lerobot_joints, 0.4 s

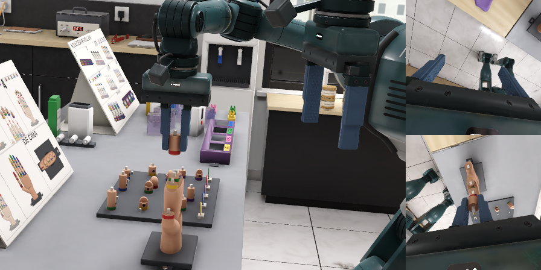R joints 103 5 -95 66 104 -93 -12, 512 16 211, -1 -1 -100, 96 -29 -1, 19. L joints -15 124 33 105 126 -93 31, 379 340 332, 0 0 -100, 0 -100 0, 110. Torso joints 362. Base. Camera 684 1033 512, -20 -94 -27, -98 19 7
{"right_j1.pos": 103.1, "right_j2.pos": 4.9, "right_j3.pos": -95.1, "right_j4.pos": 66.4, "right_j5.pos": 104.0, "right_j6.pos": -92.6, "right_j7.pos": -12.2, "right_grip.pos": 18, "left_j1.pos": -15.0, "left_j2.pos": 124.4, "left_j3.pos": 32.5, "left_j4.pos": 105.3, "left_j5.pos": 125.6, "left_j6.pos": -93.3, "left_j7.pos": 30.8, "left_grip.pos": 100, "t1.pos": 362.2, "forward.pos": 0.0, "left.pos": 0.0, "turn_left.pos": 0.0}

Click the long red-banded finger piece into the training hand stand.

{"right_j1.pos": 99.8, "right_j2.pos": -6.4, "right_j3.pos": -95.9, "right_j4.pos": 51.7, "right_j5.pos": 102.1, "right_j6.pos": -91.0, "right_j7.pos": -16.3, "right_grip.pos": 0, "left_j1.pos": -15.1, "left_j2.pos": 124.4, "left_j3.pos": 32.5, "left_j4.pos": 105.3, "left_j5.pos": 125.6, "left_j6.pos": -93.3, "left_j7.pos": 30.9, "left_grip.pos": 100, "t1.pos": 362.8, "forward.pos": 0.0, "left.pos": 0.0, "turn_left.pos": 0.0}
